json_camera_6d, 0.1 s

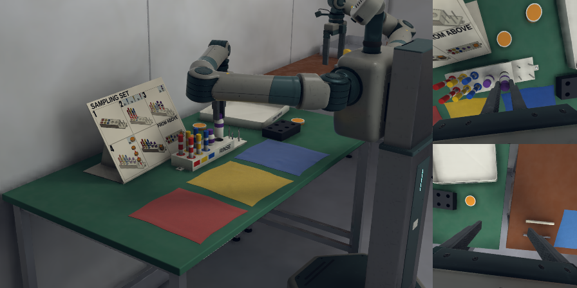R 521 -379 2732, -1 93 37, 62 -28 74, 128. L 10 -109 2357, 0 93 37, 62 -29 73, 24. Base. Camera 899, 1 -93 -36
{"right": {"position": [0.521, -0.379, 2.732], "rotation": [-0.788, -0.231, 0.571, 0.616, -0.283, 0.735], "gripper": 0.128}, "left": {"position": [0.010, -0.109, 2.357], "rotation": [-0.786, -0.227, 0.575, 0.619, -0.286, 0.732], "gripper": 0.024}, "base": [0.000, 0.000, 0.000]}

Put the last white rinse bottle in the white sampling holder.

{"right": {"position": [0.521, -0.379, 2.732], "rotation": [-0.788, -0.231, 0.570, 0.615, -0.283, 0.736], "gripper": 0.128}, "left": {"position": [0.010, -0.103, 2.359], "rotation": [-0.786, -0.227, 0.576, 0.619, -0.286, 0.732], "gripper": 0.018}, "base": [0.000, 0.000, 0.000]}
